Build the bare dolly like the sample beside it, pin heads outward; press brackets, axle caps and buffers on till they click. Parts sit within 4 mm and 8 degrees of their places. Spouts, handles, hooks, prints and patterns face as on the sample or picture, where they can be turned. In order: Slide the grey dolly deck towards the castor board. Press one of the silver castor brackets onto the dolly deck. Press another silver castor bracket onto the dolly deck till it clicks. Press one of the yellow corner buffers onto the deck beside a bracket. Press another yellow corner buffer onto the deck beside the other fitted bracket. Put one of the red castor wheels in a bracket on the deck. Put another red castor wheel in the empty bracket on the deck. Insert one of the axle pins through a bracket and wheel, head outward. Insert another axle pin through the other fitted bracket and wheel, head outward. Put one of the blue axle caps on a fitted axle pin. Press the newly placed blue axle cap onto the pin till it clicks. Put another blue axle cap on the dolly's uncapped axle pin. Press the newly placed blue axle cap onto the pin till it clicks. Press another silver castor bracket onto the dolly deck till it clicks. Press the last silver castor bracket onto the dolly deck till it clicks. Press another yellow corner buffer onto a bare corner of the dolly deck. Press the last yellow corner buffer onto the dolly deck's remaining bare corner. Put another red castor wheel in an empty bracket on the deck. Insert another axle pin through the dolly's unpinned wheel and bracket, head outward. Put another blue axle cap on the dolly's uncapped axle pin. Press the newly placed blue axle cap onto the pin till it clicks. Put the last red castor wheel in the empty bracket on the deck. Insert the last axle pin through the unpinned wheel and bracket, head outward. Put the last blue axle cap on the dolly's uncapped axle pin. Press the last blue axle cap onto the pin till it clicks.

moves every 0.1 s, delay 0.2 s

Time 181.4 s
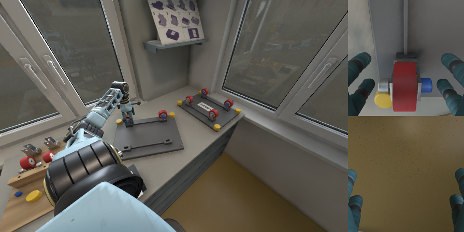C541 R580674188500600500557500582111t519434631i519566631m481566631r481434631e594561140 L425630390500600500520500402082t519549631i519451631m481451631r481549631e416584315 E544541

hold
L500498498
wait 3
Lt500494500i500506500m500506500r500494500
Lt500488500i500512500m500512500r500488500
L499499499t500488500i500512500m500512500r500488500
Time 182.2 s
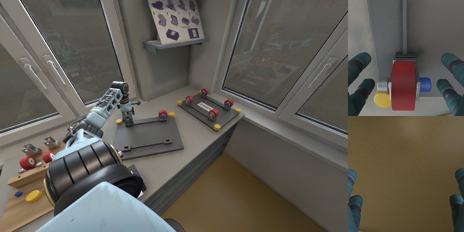C541 R580674188500600500557500582111t519434631i519566631m481566631r481434631e594561140 L425630390500600500520500402082t519549631i519451631m481451631r481549631e416584315 E544541

Lt500488500i500512500m500512500r500488500
Lt500499500i500502500m500503500r500497500
L500499499t500494499i500512498m500515498r500485498
Lt500486497i500525494m500529494r500471494
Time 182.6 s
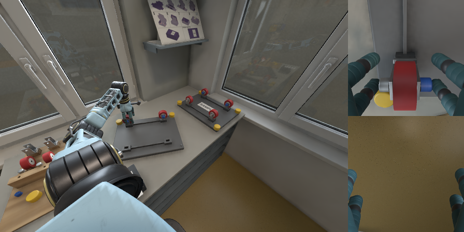C541 R580674188500600500557500582111t519434631i519566631m481566631r481434631e594561140 L425630390500600500520500402057t519536631i519463631m481460631r481540631e416584315 E544541

Lt500478494i500534489m500540489r500461489
Lt500484495i500525491m500539489
Lt500509503i500484504m500509500r500491500
Li500472508m500511500r500490500
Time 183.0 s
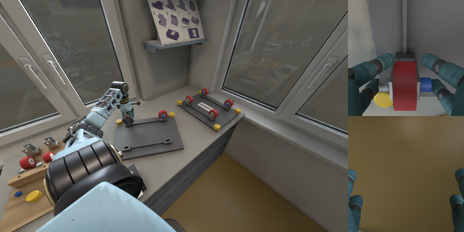C541 R580674188500600500557500582111t519434631i519566631m481566631r481434631e594561140 L425630390500600500520500402020t519521628i519485627m481461631r481538631e416584314 E544541

Li500469508m500513500r500488500
Li500484503m500515499r500485499
Li500498500m500517499r500483499
Li500505499m500519498r500482498
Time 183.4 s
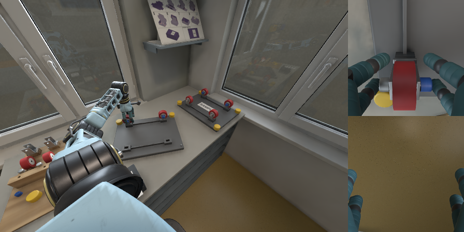C541 R580674188500600500557500582111t519434631i519566631m481566631r481434631e594561140 L425630390500600500520500402047t519530631i519466632m481461632r481539632e416584315 E544541

Lm500520498r500480498
Lm500522497r500479497
Lm500524497r500477497
Lm500525496r500475496
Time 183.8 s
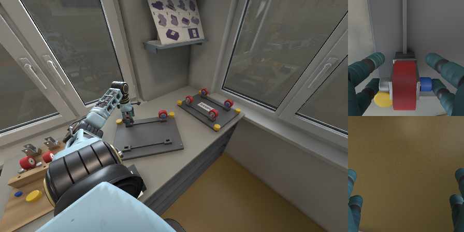C541 R580674188500600500557500582111t519434631i519566631m481566631r481434631e594561140 L425630390500600500520500402046t519530631i519468631m481461632r481539632e416584315 E544541

Li500501500m500527495r500474495
Lm500528495r500472495
Lm500530494r500471494
Lm500531493r500469493
Lm500533492r500468493
Lm500534491r500467492
Lm500535491r500465491
Lm500537490r500464490
Lm500538489r500463489
Lm500539488r500461489
Lm500540487r500460488
Lm500542486r500459487
Lr500458486
Lm500543485r500457485
Lm500544485r500456485
Lm500545485r500455485
Lm500546484r500454484
Lm500546484
hold
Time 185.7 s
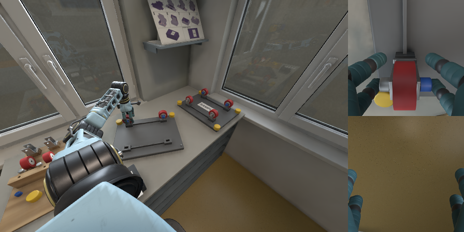C541 R580674188500600500557500582111t519434631i519566631m481566631r481434631e594561140 L425630390500600500520500402044t519530631i519470631m481462632r481538632e416584315 E544541

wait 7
Lt500508500i500490500m500524496r500476496
Lt500523500i500486500m500486499r500514499
Lt500522500i500486500m500486499r500514499
Lt500515499i500487499m500486498r500514498
Li500490499m500489498r500511498
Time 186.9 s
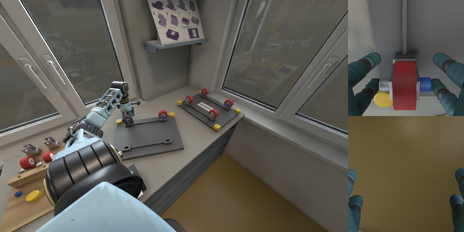C541 R580674188500600500557500582111t519434631i519566631m481566631r481434631e594561140 L425630390500600500520500402068t519545632i519460632m481458632r481541632e416584315 E544541

Li500492500m500494500r500506500
Li500494500m500497501
Li500496500m500500501
hold
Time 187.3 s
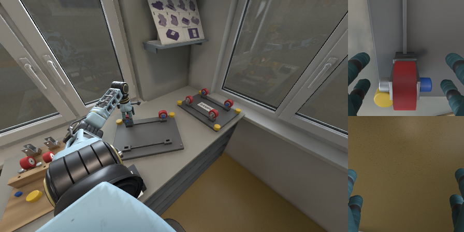C541 R580674188500600500557500582111t519434631i519566631m481566631r481434631e594561140 L425630390500600500520500402091t519554631i519447631m481444631r481555631e416584315 E544541

hold
L500496499t500499500i500501500m500502500r500498500
L500491499i500501500
L500482499
L500473499
L500466499
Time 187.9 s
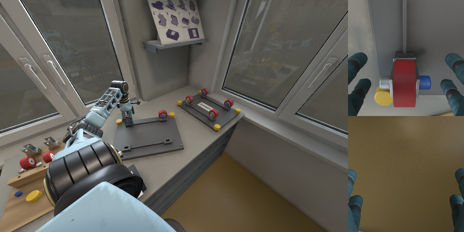C541 R580674188500600500557500582111t519434631i519566631m481566631r481434631e594561140 L425627390500600500520500402091t519554631i519447631m481446631r481553631e415583315 E544541

L500463499e496483506
L500468499e495483504
L500476499e496485504
L500487499e498491503
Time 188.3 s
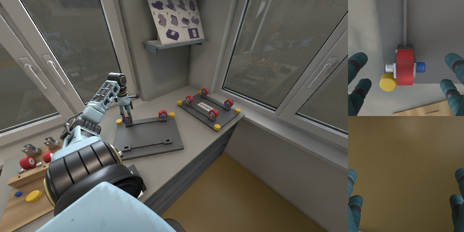C541 R580674188500600500557500582111t519434631i519566631m481566631r481434631e594561140 L425617390500600500520500402090t519554631i519447631m481447631r481553631e415580316 E544541

hold
hold
hold
B499500500
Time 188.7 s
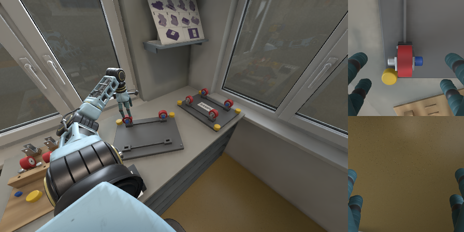C541 R580674188500600500557500582111t519434631i519566631m481566631r481434631e594561140 L425612390500600500520500402090t519554631i519447631m481447631r481553631e413576317 E544541

B492501499
B478503498
B462504496
B450506495
B444507494
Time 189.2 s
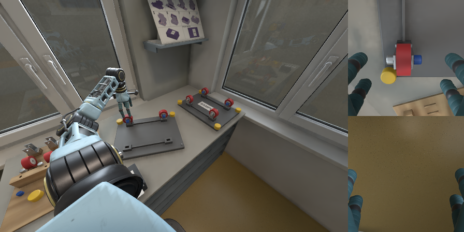C542 R579674187500600500557500582111t519434631i519566631m481566631r481434631e590560137 L424612389500600499520499402090t519554631i519447631m481447631r481553631e410576314 E544541

B443507494
B447506494
B457505495
L501499500 B470504496
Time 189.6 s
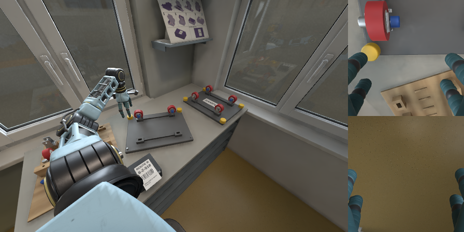C541 R580674188501600500557499582111t519434631i519566631m481566631r481434631e594561141 L425612390500600500520500402090t519554631i519447631m481447631r481553631e414577317 E544541

B486502498
hold
hold
hold
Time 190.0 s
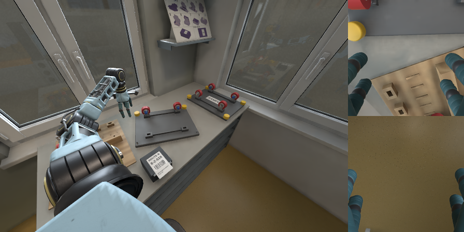C541 R581674189501600501557499582111t519434631i519566631m481566631r481434631e595561142 L425612390501600500520500402090t519554631i519447631m481447631r481553631e415577318 E544541

hold
hold
hold
hold
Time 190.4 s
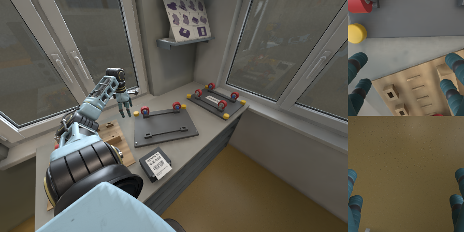C541 R580674188500600500557500582111t519434631i519566631m481566631r481434631e593561140 L425612390500600500520500402090t519554631i519447631m481447631r481553631e413576317 E544541

L495497498501496500500t500496500i500504500m500503500r500496500
L489495496502492501500t500487500i500512500m500512500r500487500
L477494492504483502500t500487500i500512500m500512500
L466494488506475503500t500488500i500512500m500512500r500488500e489511483
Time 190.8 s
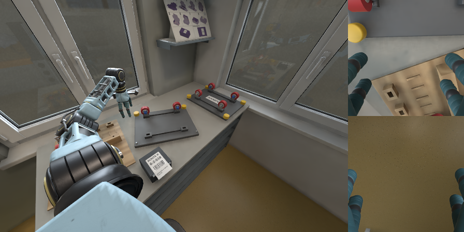C541 R580674188500600500557500582111t519434631i519566631m481566631r481434631e594561140 L424612389500600500523500403086t519551631i519449631m481448631r481551631e413577316 E544541

L456495485508468503500t500488500i500512500m500512500r500488500e487514478
L449497484509464503500t500495500i500510500m500511500r500490500
L446500483510461502500t500495500i500505500m500505500r500495500
L446502483511460502500t500499500i500501500m500501500r500499500
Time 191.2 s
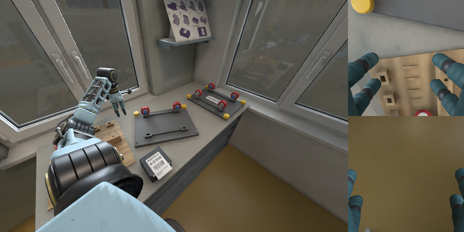C541 R580674188500600500557500582111t519434631i519566631m481566631r481434631e594561140 L414610387497600506546507412059t519536631i519462631m481461631r481538631e410581311 E544541

L446504482512460501500t500494499i500507499m500507499r500493499
L446506483513461500500t500499500i500501500m500501500r500499500
L446508483513461499500t500495500i500509499m500509499r500491499
L446509483514462498500t500501500i500499500m500499500r500501500
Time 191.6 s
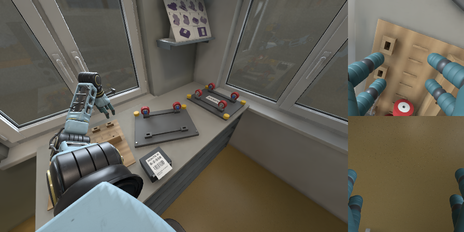C541 R580674188500600500557500582111t519434631i519566631m481566631r481434631e594561140 L395611381491598517581517444048t519532631i519468631m481467631r481532631e409588303 E544541

L446511483514462497500t500501500m500499500e502515482
L446512483515462496500
L446515483516462495500
L447516483517463495500
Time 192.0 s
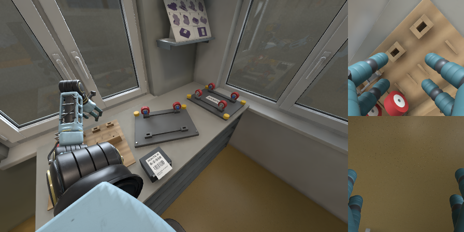C541 R580674188500600500557500582111t519434631i519566631m481566631r481434631e594561140 L376614376484595527598519490043t519530631i519471631m481471631r481529631e409595297 E544541

L451519484516466494500
L457519486514471495500
L468517490511478496500
L479513493507485498500
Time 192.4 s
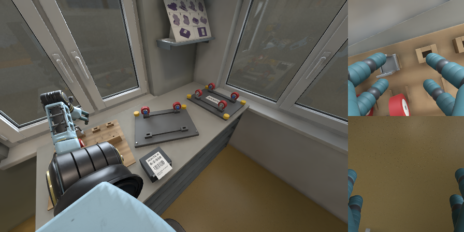C541 R580674188500600500557499582111t519434631i519566631m481566631r481434631e594561141 L357619370477590536593509536046t519531631i519469631m481469631r481531631e411599294 E544541

L489507497504492499500
hold
hold
hold
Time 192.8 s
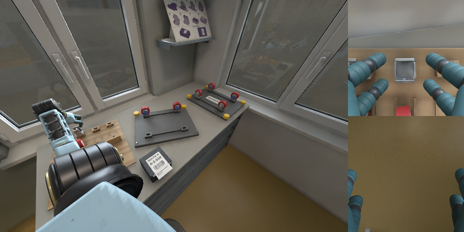C541 R580674188500600500557500582111t519434631i519566631m481566631r481434631e594561141 L348624368473588540583500556046t519531631i519469631m481469631r481531631e413601293 E544541

hold
hold
hold
L501499500
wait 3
L500503500498500499500
L500508500496500497500
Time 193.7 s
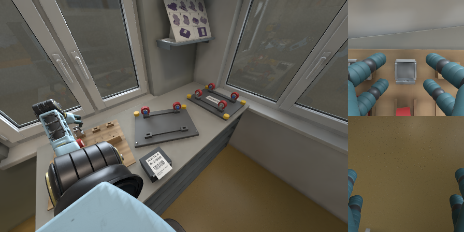C541 R580674188500600500557500582111t519434631i519566631m481566631r481434631e594561141 L348624368472587540583500556046t519531631i519469631m481469631r481531631e413601293 E544541

L499516500495500496500
L500522500495500496500
L500525500
L500523500
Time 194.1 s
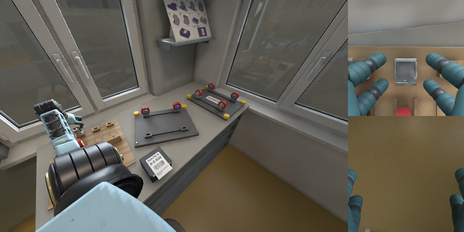C541 R580674188500600500557500582111t519434631i519566631m481566631r481434631e594561141 L347628368476590536583500556046t519531631i519469631m481469631r481531631e412599295 E544541

L500517499
L500510500
hold
hold
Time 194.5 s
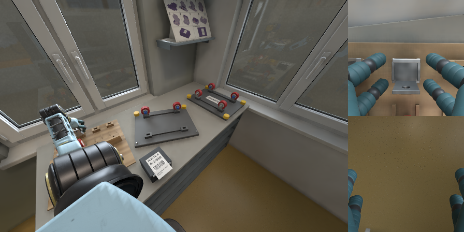C541 R580674188500600500557500582111t519434631i519566631m481566631r481434631e594561141 L347636368477591534583500556046t519531631i519469631m481469631r481531631e413599295 E544541

hold
L501500499t500495500i500505500m500506500r500495500
Lt500488500i500512500m500512500r500489500
L500501499t500494500i500506500m500505500r500495500
Lt500494499i500510498m500510498r500490498
